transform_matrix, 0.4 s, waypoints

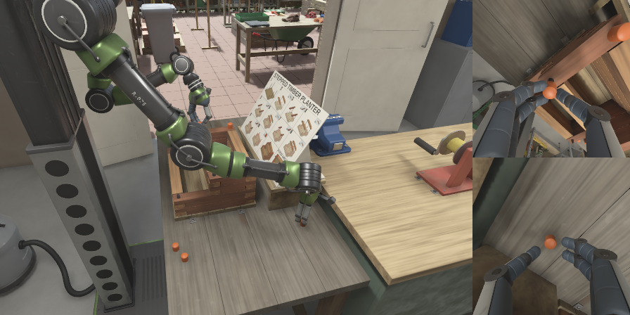R 645 -302 870, 0 0 -100, -71 -71 0, 32, tips 0 -25 146, 12 24 147, -12 24 147. L 354 147 1037, -4 -1 -100, 71 -71 -2, 10, tips 0 14 144, 12 -15 145, -12 -11 146. Base. Camera 230 -921 1626, 21 78 -59, 97 -25 1
right matrix: 0.709 -0.705 -0.003 0.645 -0.705 -0.709 0.001 -0.302 -0.003 0.002 -1.000 0.870; gripper: 0.032; thumb: 0.000 -0.025 0.146; index: 0.012 0.024 0.147; middle: -0.012 0.024 0.147
left matrix: 0.705 0.708 -0.037 0.354 0.709 -0.706 -0.007 0.147 -0.031 -0.021 -0.999 1.037; gripper: 0.010; thumb: 0.000 0.014 0.144; index: 0.012 -0.015 0.145; middle: -0.012 -0.011 0.146
base: 0.000 0.000 0.000

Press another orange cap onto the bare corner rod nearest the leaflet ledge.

right matrix: 0.704 -0.711 0.008 0.647 -0.711 -0.704 0.001 -0.301 0.005 -0.006 -1.000 0.845; gripper: 0.016; thumb: 0.000 -0.017 0.146; index: 0.012 0.016 0.147; middle: -0.012 0.014 0.147
left matrix: 0.705 0.708 -0.050 0.353 0.708 -0.706 -0.007 0.146 -0.040 -0.031 -0.999 1.012; gripper: 0.000; thumb: 0.000 -0.004 0.136; index: 0.012 0.005 0.137; middle: -0.012 0.006 0.138
